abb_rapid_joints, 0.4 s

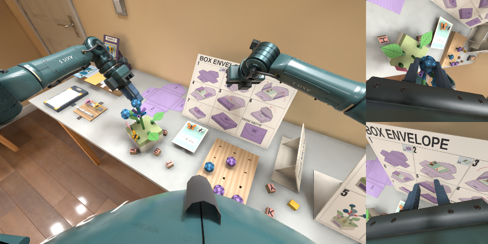R joints 77 34 -76 89 -131 70 53, 636 -148 230, 63 5 -78, 8 -100 0, 32. L joints 80 39 -82 56 -61 88 -6, 555 224 192, -19 -56 -80, -30 -75 59, 33. Torso joints 466. Base. Head 5 48. Camera 108 7 572, 67 6 -74, 9 -100 0
T_ROB_R: MoveAbsJ [76.7,34.2,-76.3,89.4,-131.1,70.4,52.6], vmax, fine, tool0;
T_ROB_R: g_MoveTo 32.0;
T_ROB_L: MoveAbsJ [79.8,38.7,-82.0,55.5,-61.0,88.5,-6.3], vmax, fine, tool0;
T_ROB_L: g_MoveTo 33.2;
Set_torso [465.5];
Set_base [0.0,0.0,0.0];
Set_head [5.0,47.5];

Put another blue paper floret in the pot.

T_ROB_L: MoveAbsJ [79.6,39.0,-82.0,56.0,-61.0,88.0,-6.2], vmax, fine, tool0;
T_ROB_L: g_MoveTo 46.2;
